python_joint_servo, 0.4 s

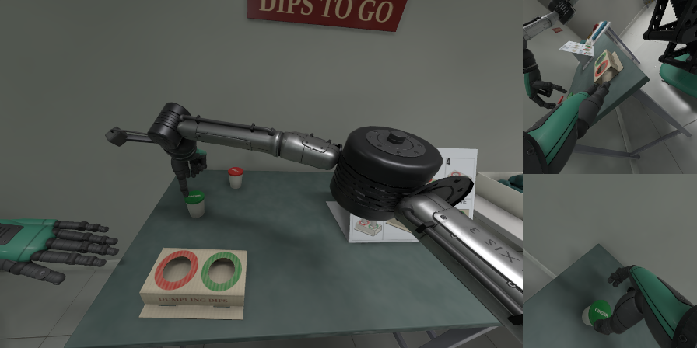R joints 116 3 -94 66 65 -74 68, 665 89 873, 0 1 -100, 100 0 0, 75, tips 15 2 124, 23 92 125, 6 91 125, -10 40 66, -22 39 59. L joints 60 78 -43 97 126 -76 -88, 495 314 797, 15 -16 -98, 8 99 -15, 29, tips 55 -104 75, 27 -143 97, 5 -153 103, -17 -143 100, -40 -123 85. Torso joints 119. Base. Camera 229 -19 1169, 82 -20 -53, -19 -98 6
right.servo_j([2.028, 0.052, -1.641, 1.160, 1.141, -1.294, 1.191])
right.gripper.move(0.075)
right.move_thumb(0.015, 0.002, 0.124)
right.move_index(0.023, 0.092, 0.125)
right.move_middle(0.006, 0.091, 0.125)
right.move_ring(-0.010, 0.040, 0.066)
right.move_little(-0.022, 0.039, 0.059)
left.servo_j([1.042, 1.366, -0.754, 1.690, 2.197, -1.327, -1.538])
left.gripper.move(0.029)
left.move_thumb(0.055, -0.104, 0.075)
left.move_index(0.027, -0.143, 0.097)
left.move_middle(0.005, -0.153, 0.103)
left.move_ring(-0.017, -0.143, 0.100)
left.move_little(-0.040, -0.123, 0.085)
torso.move(0.119)
base.move(0.000, 0.000, 0.000)

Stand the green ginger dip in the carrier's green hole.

right.servo_j([2.036, 0.126, -1.635, 1.292, 1.133, -1.326, 1.240])
right.gripper.move(0.074)
right.move_middle(0.007, 0.091, 0.125)
right.move_little(-0.021, 0.039, 0.060)
left.servo_j([1.042, 1.365, -0.754, 1.690, 2.195, -1.327, -1.537])
left.move_thumb(0.056, -0.104, 0.075)
left.move_middle(0.005, -0.153, 0.102)
left.move_ring(-0.017, -0.146, 0.096)
